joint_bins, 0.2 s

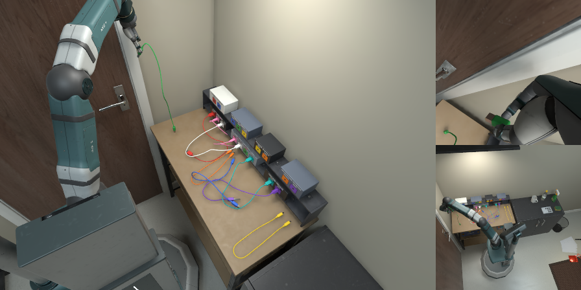R joints 38 20 59 74 -33, 501 -356 487, -27 -21 -94, 95 -20 -23, 3, tips 16 35 124, 16 60 125, 7 45 62. Torso joints 619. Base. Camera -439 -143 977, 55 -35 -76, -51 -86 3

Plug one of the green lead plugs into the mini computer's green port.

128 128 128 128 128 0 128 128 128 128 128 128 128 128 128 128 128 128 128
